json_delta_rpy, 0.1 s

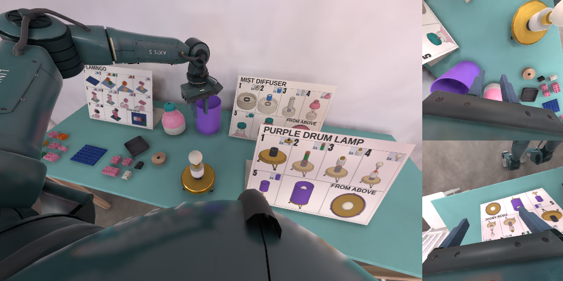R 274 -370 355, 0 0 -100, 0 100 0, 110. L 531 170 224, 0 0 -100, -73 68 0, 34. Base. Head 14 49. Camera 105 19 573, 64 16 -75, 25 -97 0

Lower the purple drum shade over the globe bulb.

{"left": {"position": {"x": 21.1, "y": 4.3, "z": -4.1}, "rotation": {"roll": 0.0, "pitch": -0.1, "yaw": 8.5}}}
